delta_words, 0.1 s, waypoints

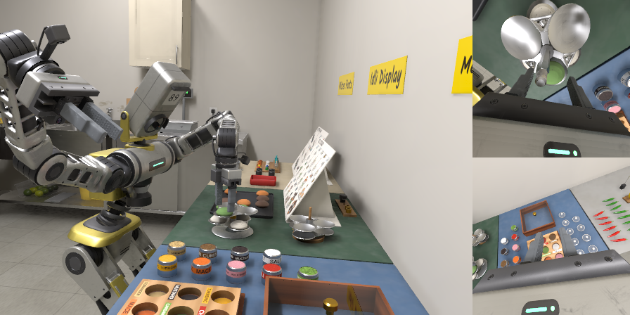R -198 66 551, 80 56 -22, -26 0 -96, 32. L -22 340 1077, 0 100 0, 52 0 -86, 66. Base. Camera 441, 1 17 98, 100 -4 0

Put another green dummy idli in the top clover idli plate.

R left 34 up 4 near 33 cw 6 L left 7 up 19 away 39 cw 13 B500500500
